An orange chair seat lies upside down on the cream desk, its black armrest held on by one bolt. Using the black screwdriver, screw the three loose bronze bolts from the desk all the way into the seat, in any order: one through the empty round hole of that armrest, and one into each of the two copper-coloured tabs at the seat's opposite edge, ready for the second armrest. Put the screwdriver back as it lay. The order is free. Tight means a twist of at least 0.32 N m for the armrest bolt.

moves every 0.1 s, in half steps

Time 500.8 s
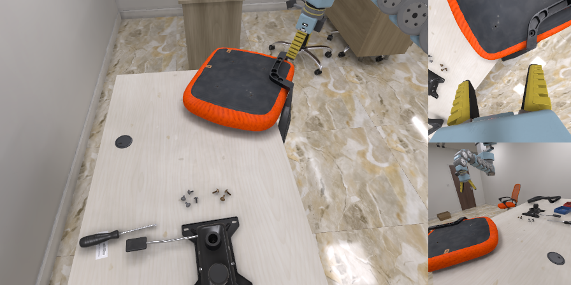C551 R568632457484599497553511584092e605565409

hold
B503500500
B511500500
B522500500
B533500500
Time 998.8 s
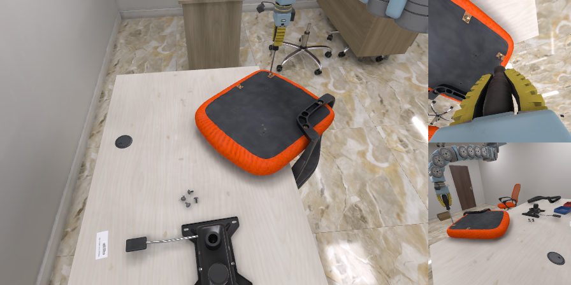C551 R562651505501600501489500599018e572560455

R498498500498388500500
R500498502500388502500
R498498502500390502500
R498498500498390500500
R500502498498390500500
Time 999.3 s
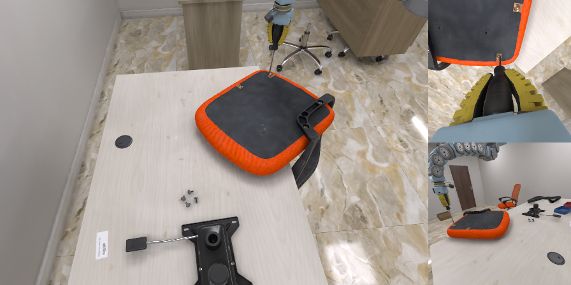C551 R561651506500600500412500547018e574554460

R500500502500390500500
R498498504500390502500
R498498502498390502500
R500498502500390500500
R498500500500390500500
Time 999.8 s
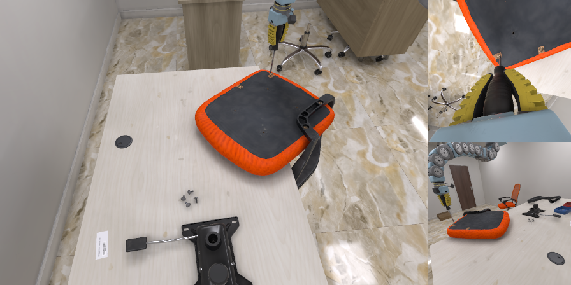C551 R561651506501600500423501437018e578554461

R498500500498390500500
R500502498498390502500
R500500502500388502500
R500500502500390502500
R500502500500394502500
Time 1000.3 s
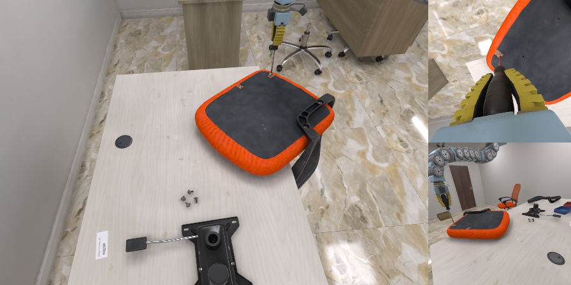C551 R561651506501600500508500400018e583561460

R502504500500396500500
R500500502500396500500
R500500500500426500500
R500502498500470500500
hold
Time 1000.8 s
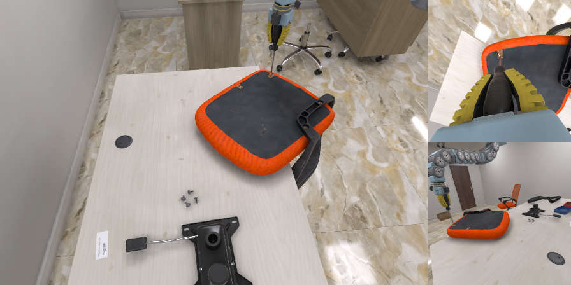C551 R561651506500600500580500440018e585564459

hold
hold
R498500498
R498502498
R498502500
hold
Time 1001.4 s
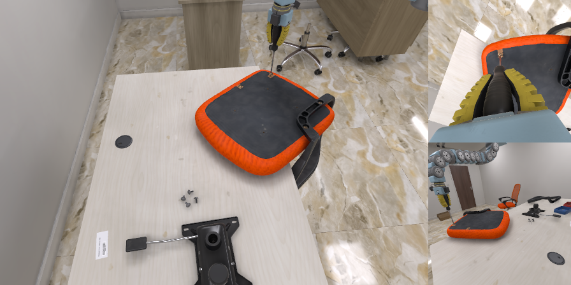C551 R560651506500600500580500439018e584565459

hold
hold
R502502500
R502500502
hold
hold
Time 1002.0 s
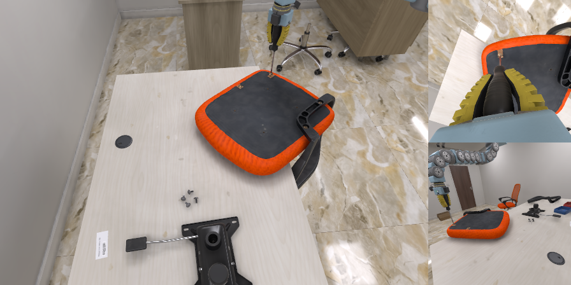C551 R560651506500600500580500439018e584565459

R500500502
hold
hold
R500500502
hold
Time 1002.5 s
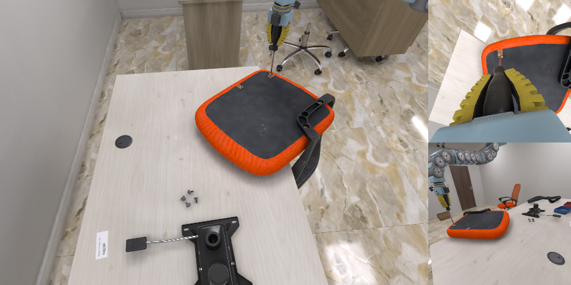C551 R560652506500600499580500439018e584566459

hold
R500502500
R500504500502506500500
R500504502502546500500
R502502504500588500500e499524494
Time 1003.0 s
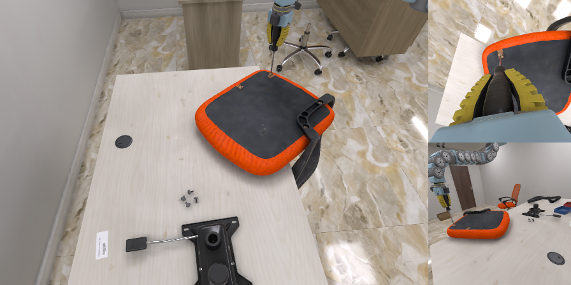C551 R560652506500600500569500428018e584566459

R502502504500608500500
R502502504502614498500
R504504504502614498500
R504504502502614500500
R504504500500614500500
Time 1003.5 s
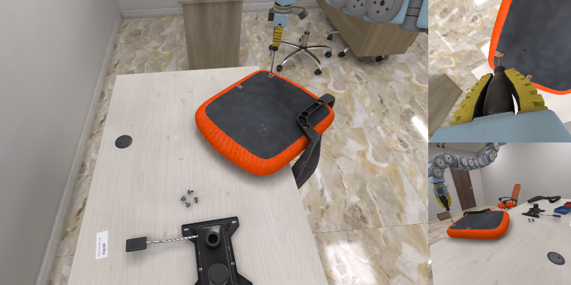C551 R561652507500600500471500404018e583577454

R502504500500612498500
R504504498500610498500
R506504495500608500500
R504504498500608500500
R502504498500608500500
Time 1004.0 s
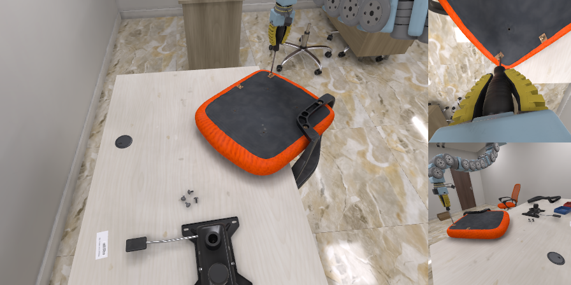C551 R562652506500600500403500478018e581579453

R502502498500610500500
R502504498500610500500
R502504498500610500500
R499502494502608498500
R500502496500608498500
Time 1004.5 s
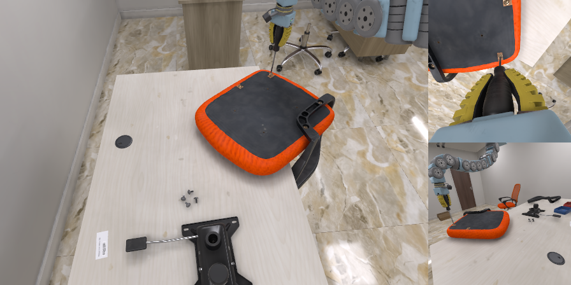C551 R563652506500600500425500566018e580581451

R500502498500608500500
R500502496500608500500
R500502496500610500500
R498502498500600500500
R498502498500572500500
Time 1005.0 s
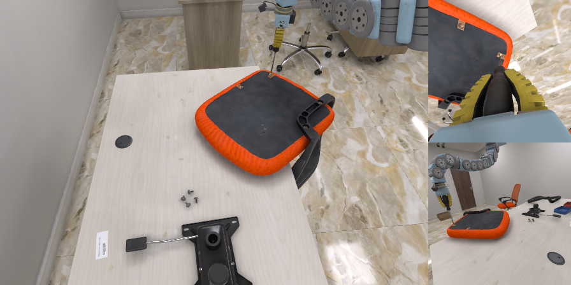C551 R562652505500600500519500598018e579579451

R498502498500548498500
R498502498500538498500
R500502498500536500500
R500502498500538500500
R500502500500534500500
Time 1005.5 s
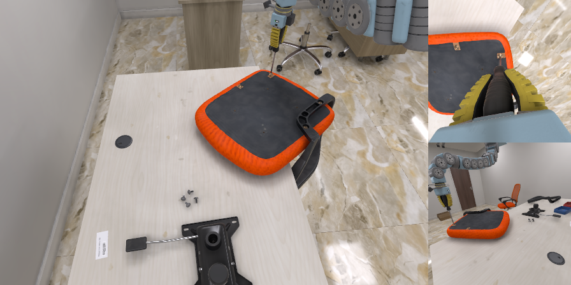C551 R562652505500600500563500577018e577577450

R500502498500518498500
hold
hold
R500502500
R500502500500498500500
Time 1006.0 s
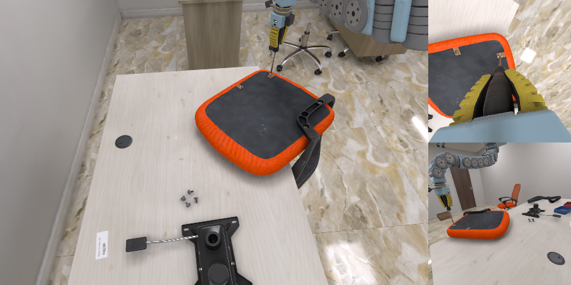C551 R562652505500600500569500572018e575575450

R500498500500486500500
R500494500500478500500
R500492502500484500500
R500492502500484500500
R500494502500448500500
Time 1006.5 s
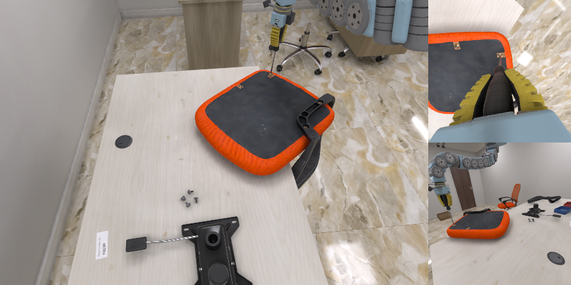C551 R562651505501600501558499582018e576577450

R498498500498408500500
R498500500498392500500
R496498504500388502500
R498500502500388502500
R500500502500390500500
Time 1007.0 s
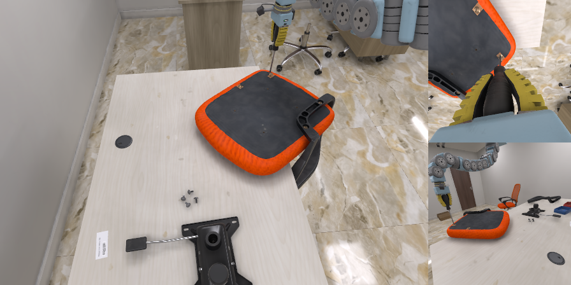C551 R561651505500600500463500593018e579580451

R498500500500390500500
R498500500498390500500
R500502500498390500500
R498500500500390500500
R498500500500390500500
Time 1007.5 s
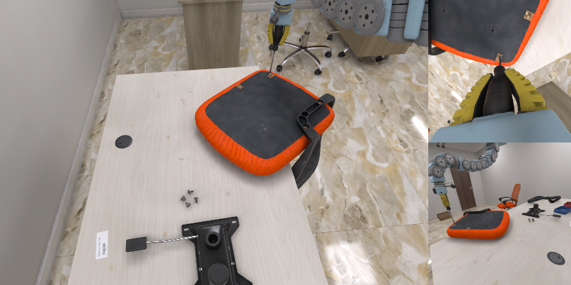C551 R561651505500600500403500523018e580580452

R498498500500390500500
R500498502500390500500
R498500500500388500500
R498498502500388500500
R498498502500390500500
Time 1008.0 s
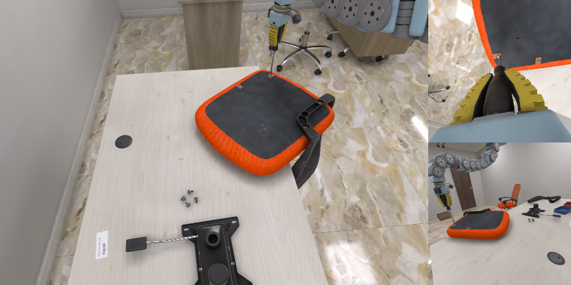C551 R560651505500600500442500419018e580579453

R498498502500390500500
R498498502500390502500
R500498502500390502500
R502500500500388500500
R500502498500388500500
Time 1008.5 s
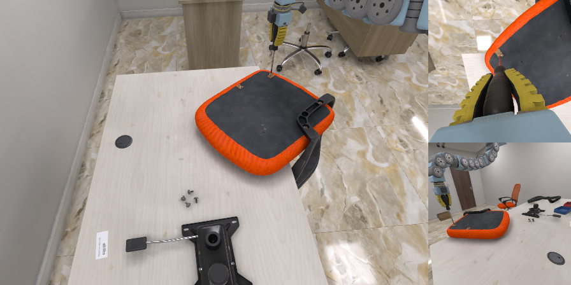C551 R560651506500600500533500406018e582576454

R500502500500400500500e514468513
R500500502500442500500
R502498500
hold
hold
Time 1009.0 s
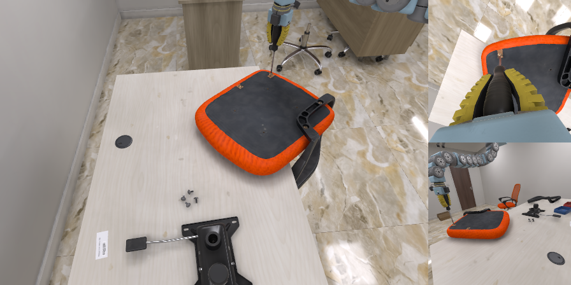C551 R560651506500600500580500439018e584571456

hold
R500502500
hold
R500502502
hold
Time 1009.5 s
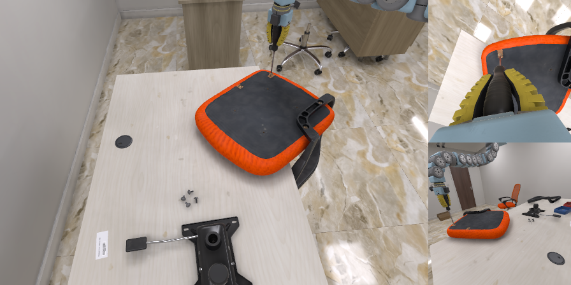C551 R560652506500600499579499439018e584570457

R500504500
hold
hold
R500502500
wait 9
R498502502
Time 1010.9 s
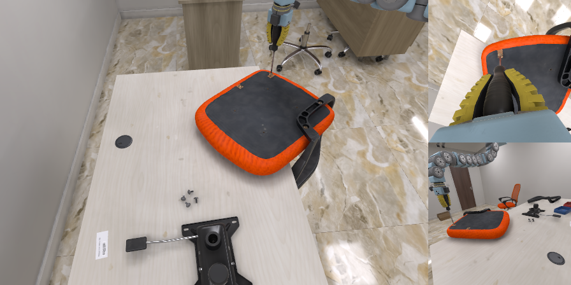C551 R560652506500600500579499439018e584570457

hold
hold
hold
R500502500
hold
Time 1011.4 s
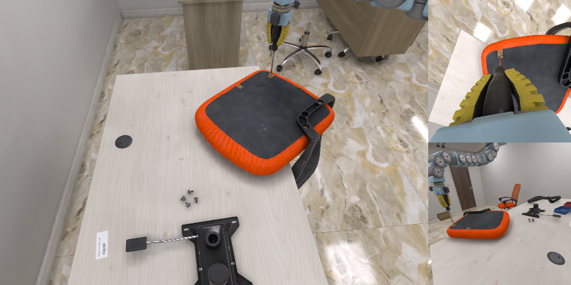C551 R560652506500600499579499439018e583570457

hold
R498502502
hold
hold
hold
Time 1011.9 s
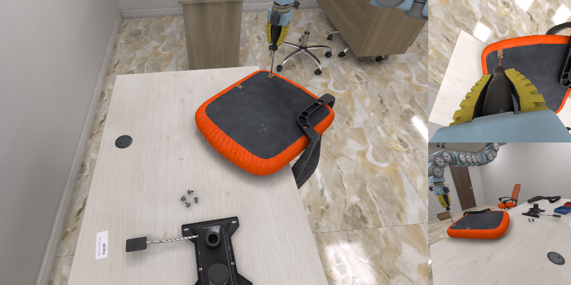C551 R560652506501600499579499439018e583569457

R500502500
hold
hold
R498502502
hold
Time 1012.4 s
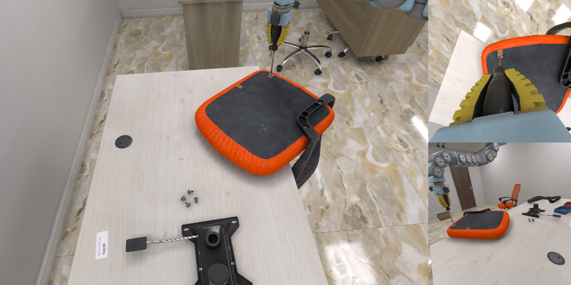C551 R560652506500600499579499439018e583569457

hold
R498502500502514502500
R500502500502520502500
R498502500502490500500
R498502500500460500500
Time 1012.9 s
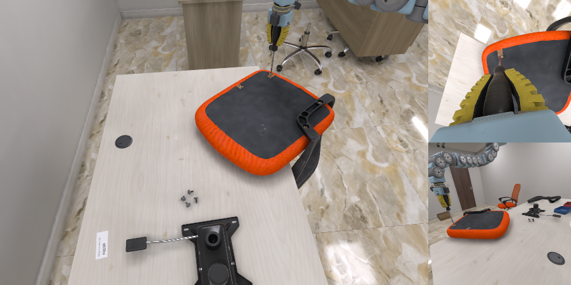C551 R560652506500600500578500437018e583570457

R498498502500478500500
R500498502500512502500
R500498502502516502500
R500498502502506500500
hold
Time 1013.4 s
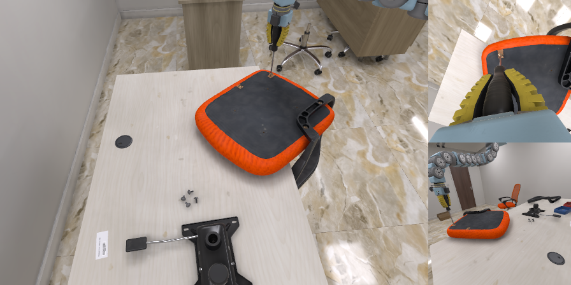C551 R560652506500600500580500440018e584569457

hold
hold
hold
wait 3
R500502504
R500504504502508500500
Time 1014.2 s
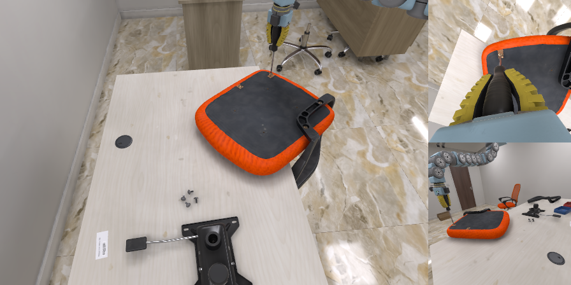C551 R560652506500600500580500440018e584569458

R500502504502548500500
R500504504502592500500
R502504504502612500500
R504504504502614500500
R504504502502614500500
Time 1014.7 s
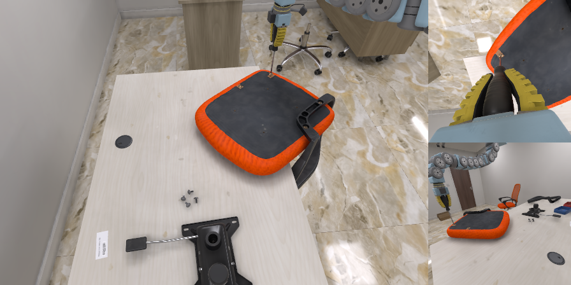C551 R561652507500600500512500401018e582576455

R504504502500614500500
R504504500500612500500
R506504497502610500500
R504504496500610500500
R504504498500610500500
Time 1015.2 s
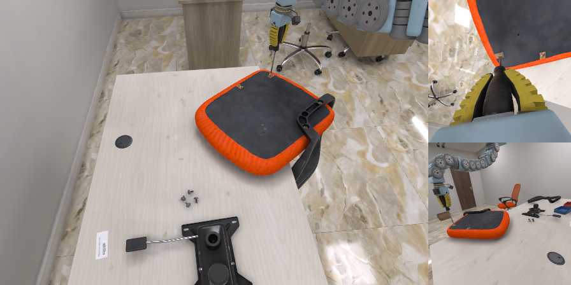C551 R562652507500600501425500434018e581580453

R502504498500608500500
R504504498500608500500
R502504498500610500500
R502504498500610500500
R502504496502608500500e485496494
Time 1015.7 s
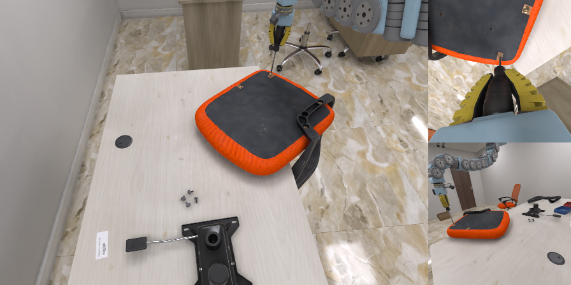C551 R563652506499600500409500542018e580579452

R500504496502608500500
R498502496500610498500e481484496
R500502496500612498500
R500502496500610500500
R498502496500608500500
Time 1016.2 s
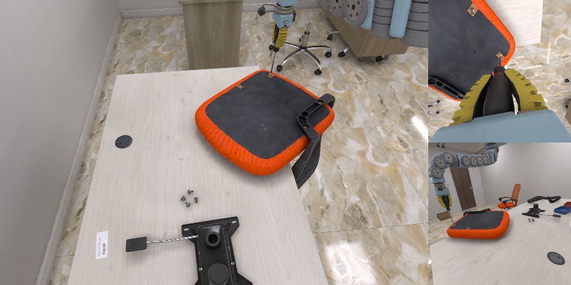C551 R563653506499600500492500600018e575572452

R498502496500604498500
R496502496500602498500
R498502496500594500500
R500502498500556500500
hold
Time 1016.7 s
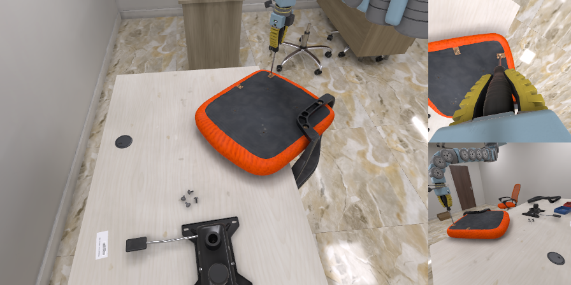C551 R562653505500600501569499573018e572565453

R502502500500502500500
hold
R502502500500496500500
R502498500500486500500
R500494500500478500500
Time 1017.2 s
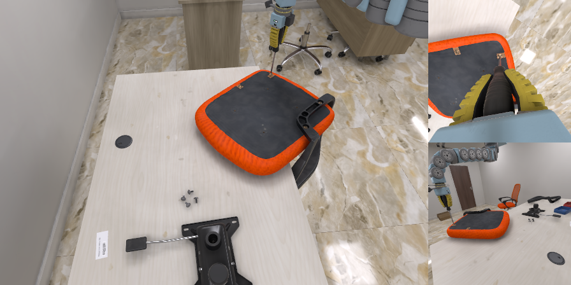C551 R562653505500600501566500575018e572565453

R500492500500484500500
R498492500500482498500
R498494502500448498500
R496496502498412500500e504510502
R498498502498398500500
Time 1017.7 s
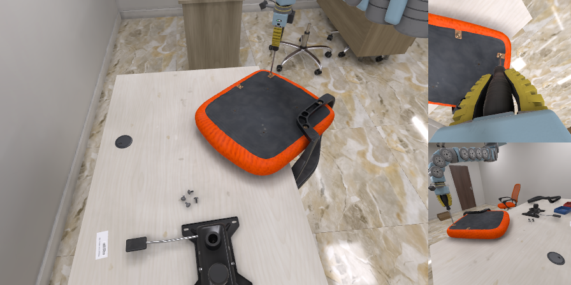C551 R561651505500600500528500596018e572564453

R502502500500396500500
R500502502500394500500e509528491
R498500502500390500500
R500502500500390500500
R498504500500390500500
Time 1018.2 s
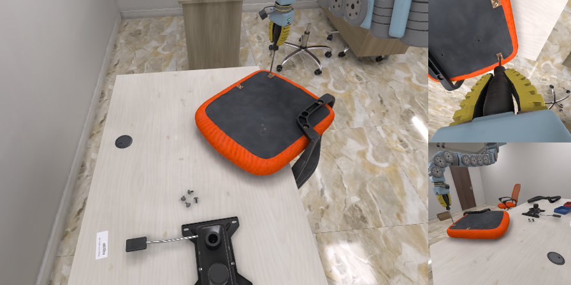C551 R561651505501600500431500573018e575574451

R498500502498388500500
R496500502498388500500
R498498502500390502500
R500502500498390502500
R498500502500388500500
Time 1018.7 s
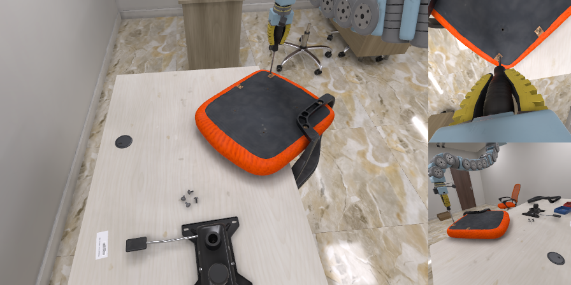C551 R561652505500600500403500474018e579578452

R496494504500388500500
R500498502500390500500
R498498504500390502500
R498500502500390500500
R500500500500390500500
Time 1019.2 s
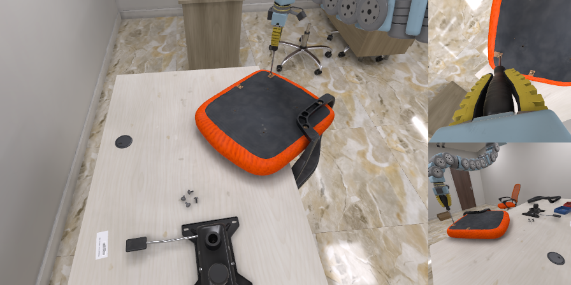C551 R561652506500600500476500403018e580578453

R500500500500390500500
R502502500500390500500
R498500500500390502500
R500500500500394500500
R502502498500432500500
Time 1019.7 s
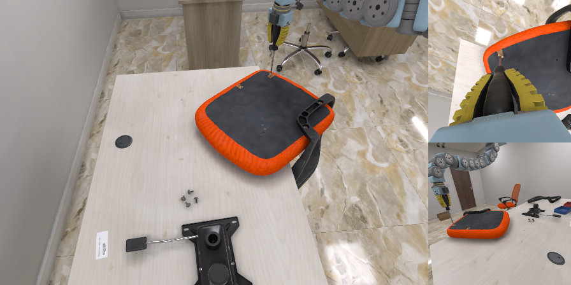C551 R561652506500600500573500431018e581577454

R500500498500476500500
hold
hold
hold
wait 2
R500500498
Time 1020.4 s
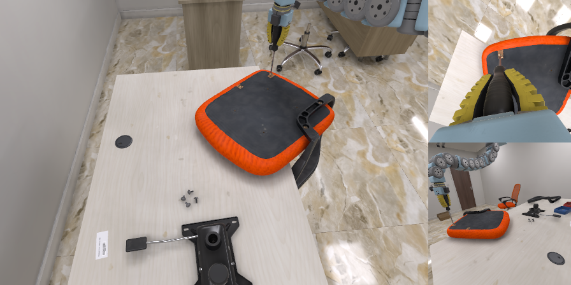C551 R561652506500600500580500439018e582577454

hold
hold
hold
R500500500
hold
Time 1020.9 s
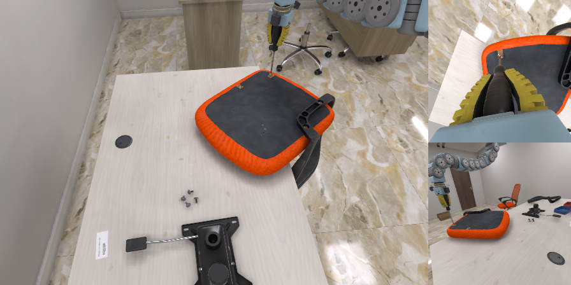C551 R561652506500600500579500439018e582578453

R500502500
R500504500
hold
hold
hold
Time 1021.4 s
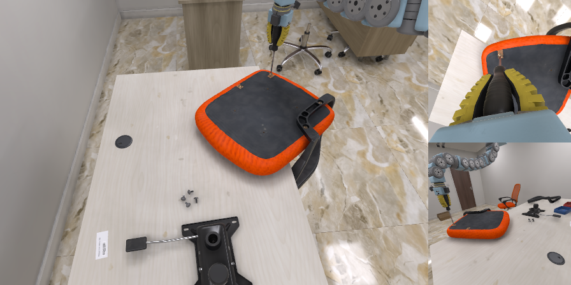C551 R560652506500600500579500439018e582577454

R500502498
hold
hold
hold
R500504498
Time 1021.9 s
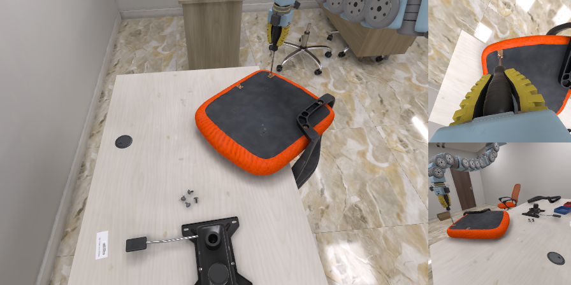C551 R560652506500600500579500439018e582578453

hold
hold
R500502500
hold
R500502498
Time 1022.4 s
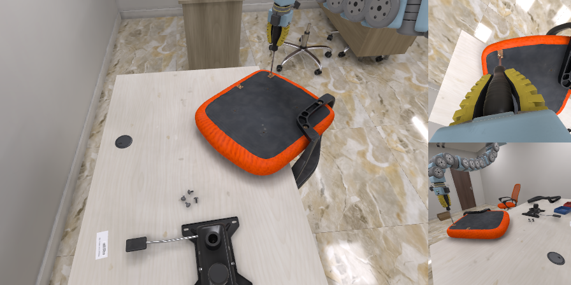C551 R560652506500600500579500439018e582578453

hold
hold
R498500502
hold
hold
